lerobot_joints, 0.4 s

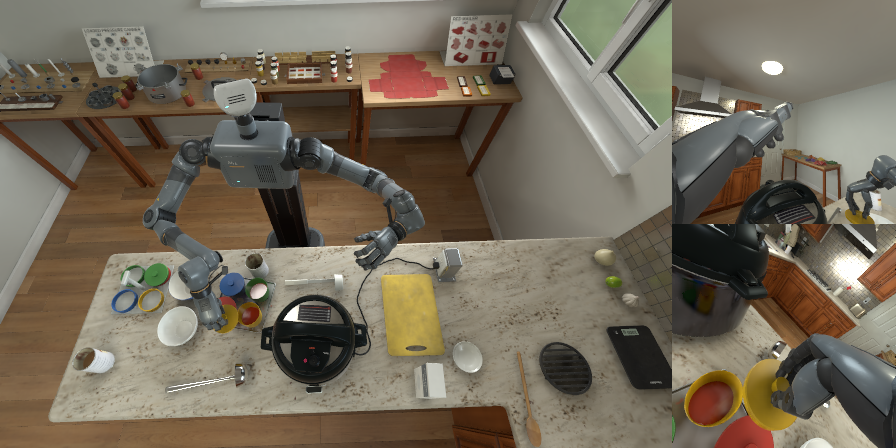R joints 51 39 -47 100 41 -74 40, 651 -59 181, 0 1 -100, 94 34 1, 17, tips 17 29 123, 25 63 124, 6 61 125, -13 55 121. L joints -2 59 42 104 130 -61 -6, 506 400 441, 31 -86 -41, -75 5 -66, 0, tips 67 -95 80, 27 -81 105, 6 -85 111, -16 -79 106. Torso joints 781. Base. Camera 899 373 1272, -51 -4 -86, -4 100 -1
{"right_j1.pos": 51.2, "right_j2.pos": 38.9, "right_j3.pos": -46.8, "right_j4.pos": 99.9, "right_j5.pos": 41.4, "right_j6.pos": -73.6, "right_j7.pos": 40.1, "right_grip.pos": 17, "right_thumb_x.pos": 16.9, "right_thumb_y.pos": 29.0, "right_thumb_z.pos": 123.3, "right_index_x.pos": 24.9, "right_index_y.pos": 62.8, "right_index_z.pos": 124.5, "right_middle_x.pos": 5.6, "right_middle_y.pos": 61.3, "right_middle_z.pos": 125.1, "right_ring_x.pos": -13.3, "right_ring_y.pos": 55.4, "right_ring_z.pos": 121.0, "left_j1.pos": -1.8, "left_j2.pos": 59.1, "left_j3.pos": 41.6, "left_j4.pos": 104.5, "left_j5.pos": 129.7, "left_j6.pos": -61.4, "left_j7.pos": -5.8, "left_grip.pos": 0, "left_thumb_x.pos": 67.2, "left_thumb_y.pos": -94.9, "left_thumb_z.pos": 79.7, "left_index_x.pos": 27.2, "left_index_y.pos": -80.9, "left_index_z.pos": 105.1, "left_middle_x.pos": 5.6, "left_middle_y.pos": -84.8, "left_middle_z.pos": 111.0, "left_ring_x.pos": -15.8, "left_ring_y.pos": -79.0, "left_ring_z.pos": 105.7, "t1.pos": 780.9, "forward.pos": 0.0, "left.pos": 0.0, "turn_left.pos": 0.0}

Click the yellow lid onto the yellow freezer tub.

{"right_j1.pos": 49.2, "right_j2.pos": 33.1, "right_j3.pos": -51.5, "right_j4.pos": 99.2, "right_j5.pos": 37.4, "right_j6.pos": -74.5, "right_j7.pos": 45.2, "right_grip.pos": 2, "right_thumb_x.pos": 19.1, "right_thumb_y.pos": 47.4, "right_thumb_z.pos": 117.8, "right_index_x.pos": 24.0, "right_index_y.pos": 51.3, "right_index_z.pos": 120.6, "right_middle_x.pos": 5.6, "right_middle_y.pos": 53.6, "right_middle_z.pos": 122.1, "right_ring_x.pos": -13.5, "right_ring_y.pos": 55.3, "right_ring_z.pos": 121.1, "left_j1.pos": -1.7, "left_j2.pos": 59.1, "left_j3.pos": 41.5, "left_j4.pos": 104.5, "left_j5.pos": 129.7, "left_j6.pos": -61.4, "left_j7.pos": -5.8, "left_grip.pos": 0, "left_thumb_x.pos": 67.2, "left_thumb_y.pos": -95.0, "left_thumb_z.pos": 79.7, "left_index_x.pos": 27.2, "left_index_y.pos": -80.5, "left_index_z.pos": 104.3, "left_middle_x.pos": 5.6, "left_middle_y.pos": -84.7, "left_middle_z.pos": 110.3, "left_ring_x.pos": -15.7, "left_ring_y.pos": -78.4, "left_ring_z.pos": 105.9, "t1.pos": 780.9, "forward.pos": 0.0, "left.pos": 0.0, "turn_left.pos": 0.0}
